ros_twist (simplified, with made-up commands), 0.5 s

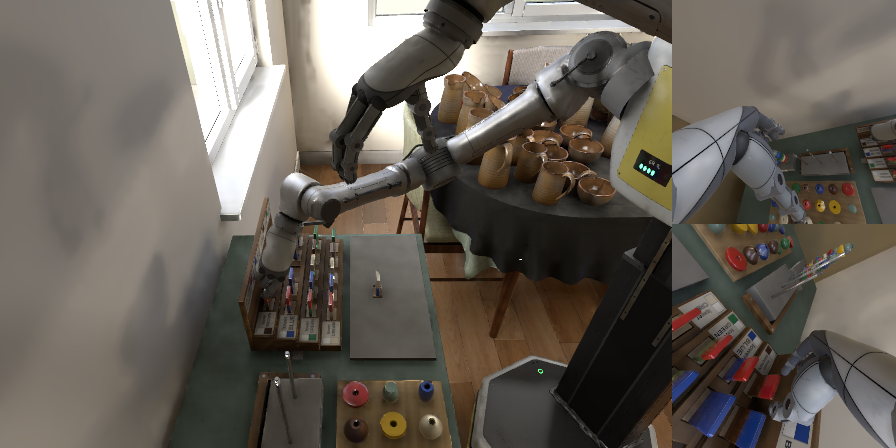R 774 -387 128, 35 -32 -88, 52 85 -10, 29, tips 13 19 134, 17 79 136, 7 49 68, -11 46 60. L 648 -89 598, 0 0 -100, -100 0 0, 104, tips 9 10 133, 25 -112 135, 6 -113 135, -11 -113 131. Base. Camera 898 336 888, -30 -71 -64, -91 41 -3

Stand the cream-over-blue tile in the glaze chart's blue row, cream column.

right_twist: {linear: {x: -0.157, y: 0.028, z: 0.041}, angular: {x: 0.28, y: 0.14, z: -0.92}}
right_gripper: {position: 0.009}
right_thumb: {thumb_x: 0.006, thumb_y: 0.029, thumb_z: 0.000}
right_index: {index_x: 0.000, index_y: -0.022, index_z: 0.000}
right_middle: {middle_x: 0.000, middle_y: -0.002, middle_z: 0.025}
right_ring: {ring_x: 0.000, ring_y: -0.004, ring_z: 0.021}
left_twist: {linear: {x: -0.001, y: 0.000, z: 0.000}, angular: {x: 0.00, y: 0.00, z: 0.00}}
left_gripper: {position: 0.104}
left_thumb: {thumb_x: 0.000, thumb_y: 0.000, thumb_z: 0.000}
left_index: {index_x: 0.000, index_y: 0.000, index_z: 0.000}
left_middle: {middle_x: 0.000, middle_y: 0.000, middle_z: 0.000}
left_ring: {ring_x: 0.000, ring_y: 0.000, ring_z: 0.000}
cmd_vel: {linear: {x: 0.000, y: 0.000}, angular: {z: 0.000}}
